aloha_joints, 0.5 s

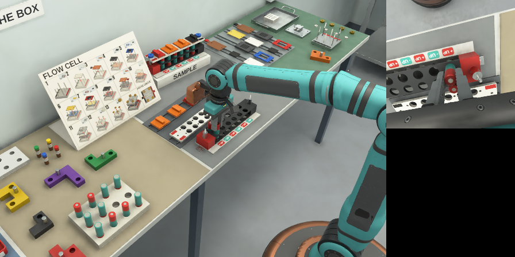R joints -24 -3 110 0 74 7, 566 223 80, 0 0 -100, -30 95 0, 20. Camera -273 859 1030, 62 -39 -68, -51 -86 3
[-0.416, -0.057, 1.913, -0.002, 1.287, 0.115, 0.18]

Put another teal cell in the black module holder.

[-0.417, -0.054, 1.937, -0.001, 1.255, 0.115, 0.11]
